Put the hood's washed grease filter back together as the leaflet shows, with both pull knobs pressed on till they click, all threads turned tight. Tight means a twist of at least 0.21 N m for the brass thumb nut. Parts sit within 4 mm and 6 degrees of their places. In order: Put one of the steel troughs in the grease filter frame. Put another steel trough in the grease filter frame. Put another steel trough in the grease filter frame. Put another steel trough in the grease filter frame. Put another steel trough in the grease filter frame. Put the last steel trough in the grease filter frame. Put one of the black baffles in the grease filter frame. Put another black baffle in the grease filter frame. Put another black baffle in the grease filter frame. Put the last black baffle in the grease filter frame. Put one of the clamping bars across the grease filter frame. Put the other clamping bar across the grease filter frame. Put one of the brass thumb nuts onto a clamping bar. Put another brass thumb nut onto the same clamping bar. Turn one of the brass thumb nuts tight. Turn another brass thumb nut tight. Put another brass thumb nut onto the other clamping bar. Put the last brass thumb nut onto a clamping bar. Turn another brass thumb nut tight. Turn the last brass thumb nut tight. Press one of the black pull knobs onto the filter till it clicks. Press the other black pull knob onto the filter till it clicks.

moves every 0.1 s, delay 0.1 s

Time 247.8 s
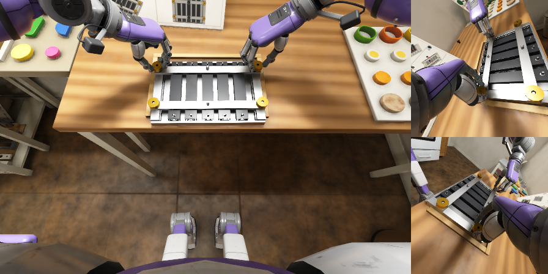C568 R536594338501600500400501496019t514529624i524563626m506564625r490542556e603528288 L470594338500600500412499453018t515470624i524437625m505438625r490458556e395520283 E500569

R501500499500531500500t505522493r500501500e513484487 L501500499500531500500e509511509
R501500499500532500500 L501500498500532499500
R501501499500530500500 L501500498500531499500
R501501498500529500500 L501500498500530500500
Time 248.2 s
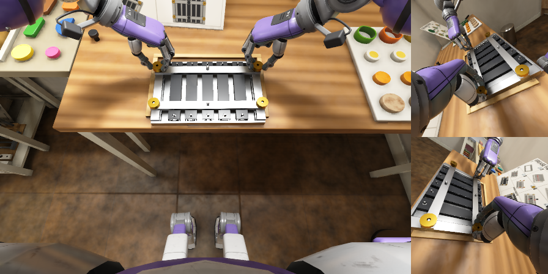C568 R536594338501600499409501542019t515529624i524563626m506564625r490543556e609521282 L470594338501600500400501499018t515471624i524437625m505438625r490458556e398525287 E500569

R501501498500530500500e506501493 L501500498500530501500e519504517
R501501498500532500500e506514493 L501499498500532501500
R501500498500532500500 L501499498500532501500
R500501498500537499500 L500500498500537501500
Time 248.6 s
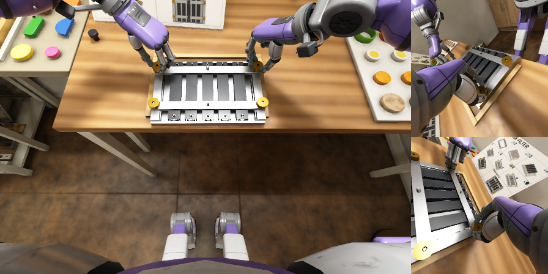C568 R536594337500600499437501578019t515529624i524563626m506564625r490543556e611521280 L470594337500600500410500544018t515471624i524437625m505438625r490458556e406528294 E500569

R500501499501543499500 L500500498500544501500e536502521
R500500500501549500500 L499500498500549501500
R499500500501552500500e472512528 L499500498500552501500e542498519
R499500500500550499500 L499500499500550501500
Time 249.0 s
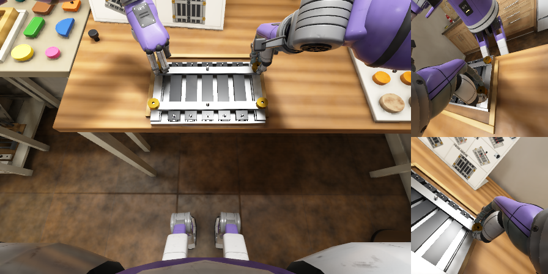C568 R536594337499600499499501600019t516529624i524563626m506563625r490543556e607527284 L470594337501600500456500590018t516471624i524437625m505438625r490458556e420529302 E500569

R499500500500545499500 L499500499500544502500t500477492i498511496m501510496r500499500
R499500500500532499500e474507519 L499500499500532502500
R499500500500514499500 L499500500500515502500
hold
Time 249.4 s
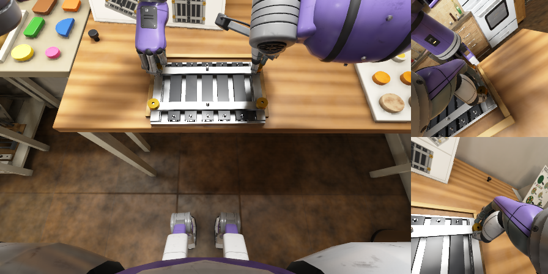C568 R536594338499600500552501585019t515529624i524563626m506563625r490543556e595532294 L470594337501600500511500599019t516471624i524437625m506438625r490457556e433529307 E500569

hold
Rt503517495i498489497m499493497 Lt500483495i498508497m500507497
Rt501506499i499496499m500498499 Lt500494499i499503499m500503499
Rt500499500i500501500m500501500 Lt500501500i500499500m500499500
R500500500500497500500t500499500i500501500 L499500500500497500500i500499500m500499500
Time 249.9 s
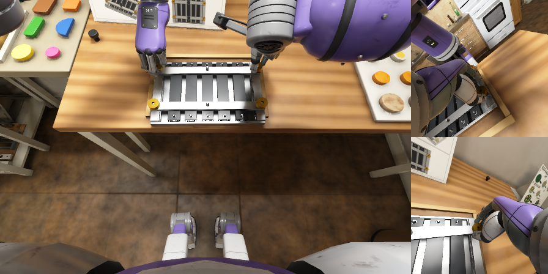C568 R536594338500600500553500585020t515528625i524563626m506564625r490543556e594532295 L470594337500600500512500599019t515472624i524437625m506437625r490457556e434529307 E500569

R500500500500483500500t500498500i500502500m500502500 L499500500500483500500t500501500i500498500m500498500e490499498
R500500499500468500500t500498500i500502500m500502500 L499500499500468500500t501502500i500498500m500498500
R501500499500457500500t500495500i500507500m500506500r500499501e531489475 L500500499500457500500t501505500i500494500m500493500r500501501
R501500499500451500500t500496500i500506499m500507500r500499505 L501499499500450500500r500502505
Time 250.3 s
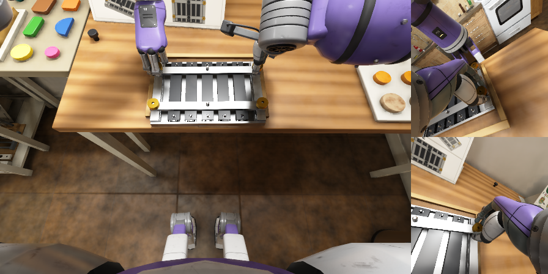C568 R536594337500600500530500595025t515526625i524566626m506566625r490543556e599530291 L470594337500600500487500599025t515474625i524435625m506435625r490457556e429528306 E500569

R501500499500449501500t500498500i500504499m500504500r500497507 L501499500500449500500t500503500r500503507e459499481
R501500499500450501500m500501500r500498507e519485479 L500500500500450499500t499500500m500499500r500502506
R501499500500458501500m500499500r500499505 L501500500500457499500r500501505
R501499501500464501500i500499500e504483496 L500500500500463499500
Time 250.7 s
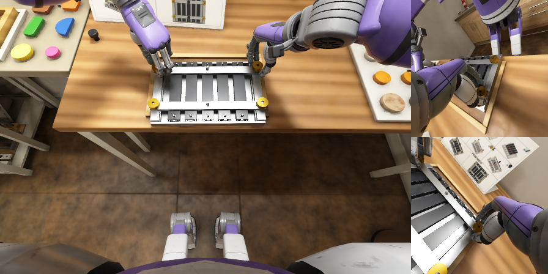C568 R536594337501600499457501590034t515523625i524571625m506572625r490540563e610525281 L470594337499600500424499565034t516478625i524429625m506429625r490460563e413528299 E500569

R501501501500468501500 L500501500500467499500i499500500
R501499502500469500500r500500501 L500499500500468499500r500500501e478493483
R501499501500470500500 L501498500500470499500
R500500501500469500500 L501500501500470500500
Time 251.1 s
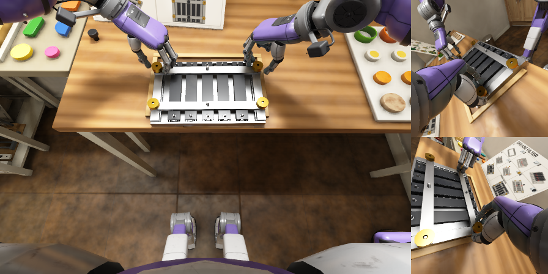C568 R536594337501600500418501558033t515523625i524571625m506571625r490540565e610519280 L470594337500600500401500517033t515478625i524429625m506429625r490460566e402526290 E500569

R500501500499469500500e492511509 L500501501500469500500e486487487
R500500500500469501500 L500500500501470500500
R499499500500471501500 L500499500501472500500e494480493
R500500500500471500500 L500500500500471500500
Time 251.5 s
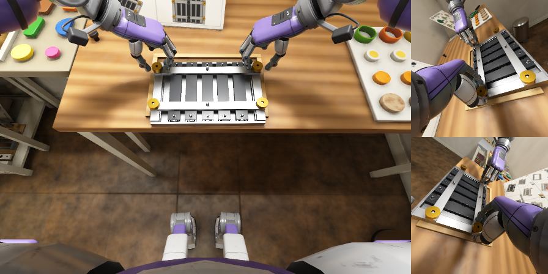C568 R536594337500600500401500516033t515523625i524571625m506571625r490540566e607523284 L470594337499600500404499472033t515478625i523429625m506429625r490460566e396521285 E500569

R500500501500471500500 L500500500499471499500e496494495
R500501501500470500500 L501501499499471499500e493512493
R500501501500471499500 L500500500500471500500e494523494
R500500500500469499500 L499500501501468501500
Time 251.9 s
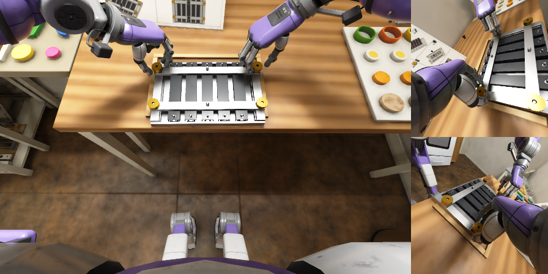C568 R536594338499600500403499477033t515523625i524570625m506571625r490540566e600527291 L470594337500600499422500438033t515478625i523429625m506429625r490460566e394519283 E500569

R500500500500461499500e468501522 L499500502501460501500
R499500501500455500500 L500499502501453500500
R499500501500450500500e457499522 L499500502500449500500
R499501501500449499500 L499500501500449500500
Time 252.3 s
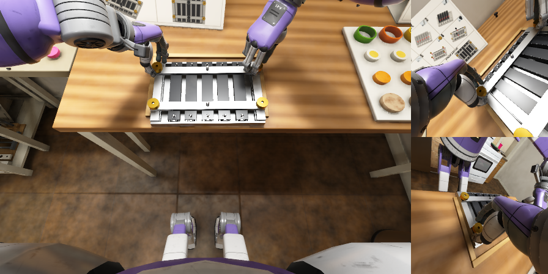C568 R536594338499600500435499424033t515523625i524570625m506571625r490540566e587528300 L470594337500600500474500403033t515478625i523429625m506429625r490460566e396527285 E500569

R499500501501453499500 L500499500501453501500
R500501500501461499500e476496509 L500501500500461501500
R501500500501478499500 L500500500500477501500
R500500500500493499500
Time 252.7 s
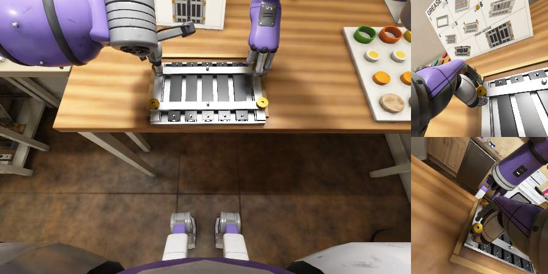C568 R536594338499600500500500400033t515523625i524570625m506571625r490540566e572528306 L470594338501600501542500409033t515478625i523429625m506429625r490460566e408532295 E500569

R500500500500499499500 L500500499
R500500500
Rt500504500i500497500m500497500 Lt500496500i500501500m500503500
Rt500506500i500495500m500495500 Lt500494500i500504500m500505500
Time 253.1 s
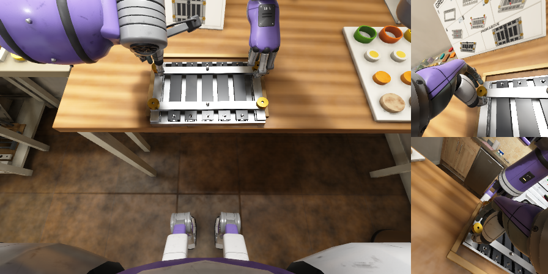C568 R536594338500600500506500400033t515523625i524570625m506571625r490540566e571527306 L470594337500600501548501412033t515478625i523429625m506429625r490460566e410533296 E500569

Rt500506500i500495500m500495500 Lm500505500
Rt500505500i500495500m500495500 Lt500495500i500504500m500505500
Rt500500499i500495500m500495500 Lt500500499i500504501m500505500
Ri500495500m500498500 Lm500505500
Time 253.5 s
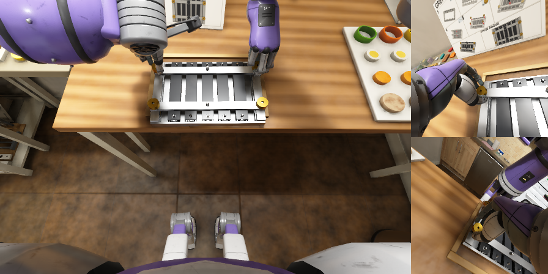C568 R536594338500600500506500400023t515527625i524565625m506566625r490540566e571527306 L470594337500600500548500412024t515473625i523433625m506435625r490460566e410533296 E500569

Rt500506498i499498499m500498499 Li500505500m500500499
Rt501516496i499495498m500495497r500500498 Li500507499
Rt502523494i498491497m500491496r500500497 Lt500500501i500503499m500502499
Rt502524493i498489497m500489496 Lt501492499i499504499m500506499r500500499
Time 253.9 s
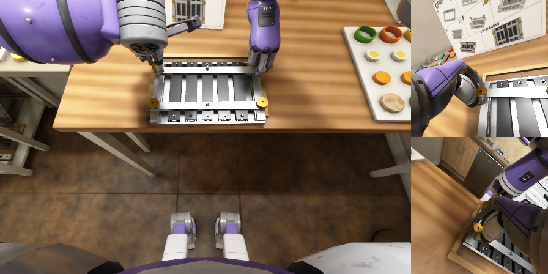C568 R536594338500600500506500400021t515528624i524563625m506564625r490540566e571527306 L470594338500600500548501412023t515474624i524437626m506435625r490460566e410533296 E500569

Rr500500497 Lt501486497i499506498m500508498r500500497
Ri498489496r500500497 Lt501488497m500506498
R500500500500503500500m499489495 L500500500500502500500t501487496i499507497m500507497r500500497
R500500500500516500500r500500497 L501500500500516500500t501485496i499508498m499509497r500500497e488493493
